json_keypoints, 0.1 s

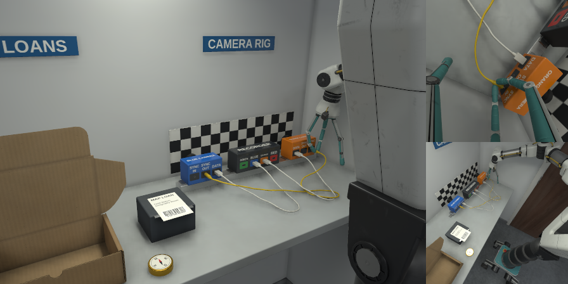R 663 -502 59, 19 2 -98, 97 14 19, 76, tips 0 -117 191, 8 -1 199, -7 -2 198. Base. Camera -184 349 481, 85 -41 -33, -43 -90 1
{"arm": {"points": [639.9, -503.5, 177.0, 616.2, -508.6, 50.1, 709.1, -494.7, 68.3], "thumb": [0.0, -116.7, 190.9], "index": [8.3, -0.8, 198.9], "middle": [-7.5, -1.8, 198.2]}, "base": [0.0, 0.0, 0.000]}

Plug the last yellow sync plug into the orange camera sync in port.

{"arm": {"points": [638.0, -504.0, 176.9, 609.5, -509.9, 48.7, 713.9, -494.2, 69.9], "index": [-17.5, 0.8, 189.8], "middle": [16.5, -1.1, 189.5]}}
